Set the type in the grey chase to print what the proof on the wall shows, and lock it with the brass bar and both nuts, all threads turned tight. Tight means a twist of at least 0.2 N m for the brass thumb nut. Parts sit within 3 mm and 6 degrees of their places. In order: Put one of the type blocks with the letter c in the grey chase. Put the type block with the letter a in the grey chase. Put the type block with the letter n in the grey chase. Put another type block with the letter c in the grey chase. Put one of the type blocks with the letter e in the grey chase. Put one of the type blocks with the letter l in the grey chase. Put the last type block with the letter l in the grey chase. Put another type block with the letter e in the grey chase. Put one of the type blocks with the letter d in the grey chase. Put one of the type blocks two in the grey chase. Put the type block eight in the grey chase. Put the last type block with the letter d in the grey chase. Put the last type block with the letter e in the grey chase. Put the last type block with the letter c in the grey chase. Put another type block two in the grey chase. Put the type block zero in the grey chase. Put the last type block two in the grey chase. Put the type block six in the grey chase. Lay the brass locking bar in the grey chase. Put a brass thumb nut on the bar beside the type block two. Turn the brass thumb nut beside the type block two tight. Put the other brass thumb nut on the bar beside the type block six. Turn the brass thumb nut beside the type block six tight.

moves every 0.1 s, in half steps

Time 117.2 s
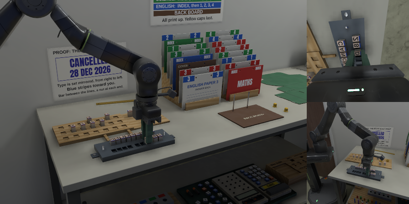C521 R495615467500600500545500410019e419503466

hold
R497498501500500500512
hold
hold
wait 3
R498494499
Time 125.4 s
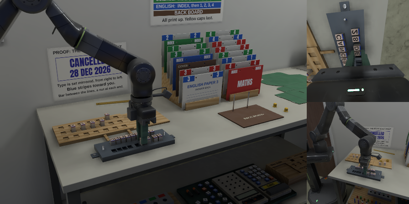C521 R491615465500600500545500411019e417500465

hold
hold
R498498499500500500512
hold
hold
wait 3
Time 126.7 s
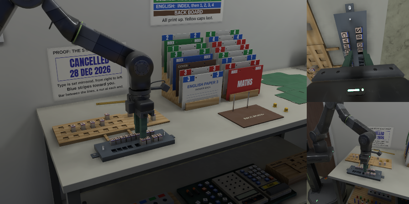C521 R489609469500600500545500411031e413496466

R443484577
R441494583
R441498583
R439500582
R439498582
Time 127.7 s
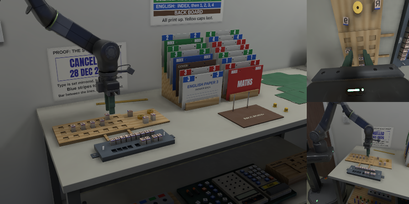C521 R458608512500600500545499411031e394487487

R472516537
R484516520
hold
hold
hold
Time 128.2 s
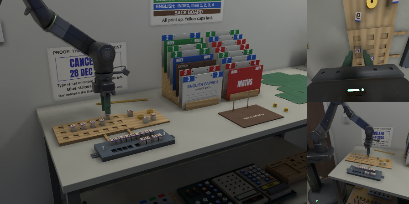C521 R454611518500600500545500411031e393488490

hold
R500510500
R498520499
R498522499
R498516499
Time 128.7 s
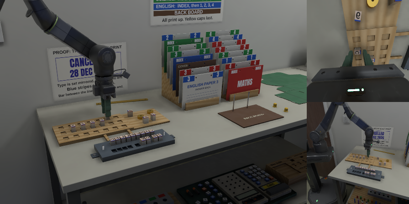C521 R454614518500600500545500411031e394490492

hold
hold
R498498499500500500469
hold
hold
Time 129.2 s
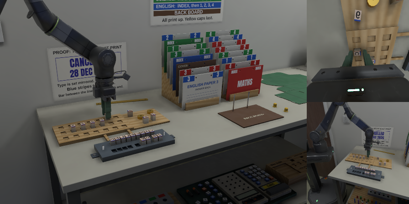C521 R454615518500600500545500411025e395490492

hold
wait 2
R497496501
R497482501
R498466499
R502456494
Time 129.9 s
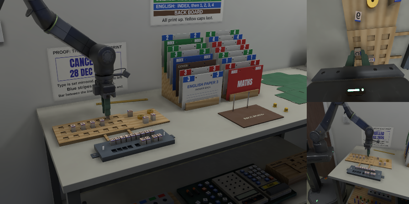C521 R454612518500600500545500411019e393489491

R507458483
R521468459
R537480436
R546490422
R546496418
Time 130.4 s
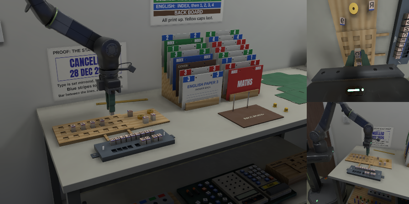C521 R462605505500600500545500411019e395486483

R546498418
R545498420
R545498420
R545498420
R546498418
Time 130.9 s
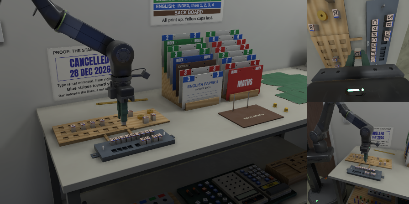C521 R475605483500600500545500411019e403488473

R545500420
R542504424
R536508433
R527512450
R516514470
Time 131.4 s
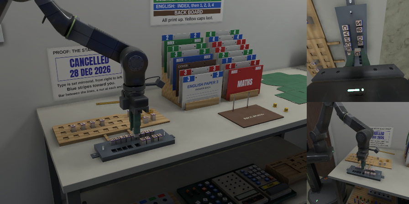C521 R486607465500600500545500411019e411493464

R506508487
hold
hold
hold
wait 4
R496510499
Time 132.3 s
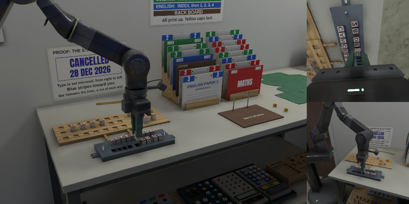C521 R487608463500600500545500411019e412494463

R496522499501500498500
R496526499
R497520501
R497518501
R497514501
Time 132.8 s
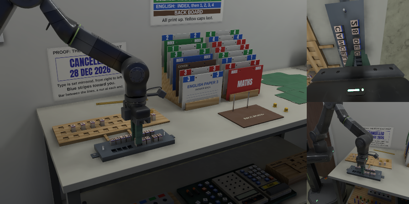C521 R487615463500600500545500411019e415497464

R498508499
hold
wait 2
R496498499500500500512
hold
R497498501
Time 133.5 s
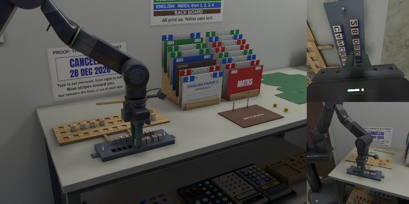C521 R487615463500600500545500411031e415497464

hold
R497488501
R497472501
R482462509
R456464526
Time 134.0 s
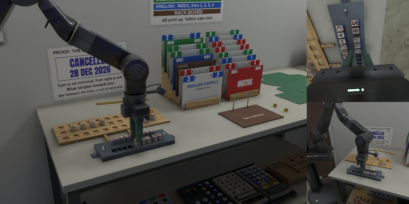C521 R486611464500600500545500411031e412494464

R434472540
R423484549
R417494550
R417498550
R418498548
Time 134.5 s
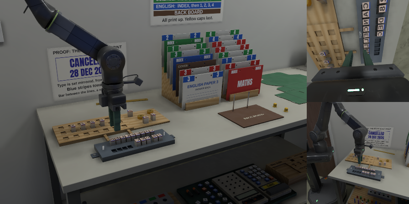C521 R466607476501600500545500411031e399484469

R417498550
R417498550
R417498550
R421500548
R426504544
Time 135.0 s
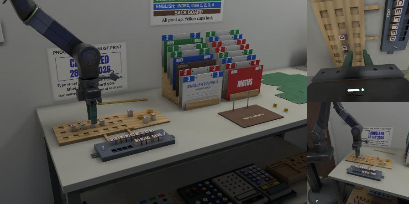C521 R444607490501600500545500411031e386478475

R439510536
R459516525
R477516513
hold
hold
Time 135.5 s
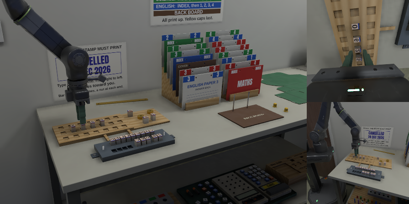C521 R435611495500600500545500410031e383477479

hold
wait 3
R500500500
hold
hold
hold
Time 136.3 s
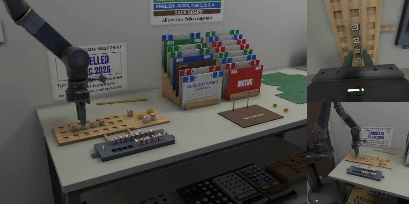C521 R435611496500600500545500411031e383477479

R497510498
R497520498
R498520499
R498514499
R498508499
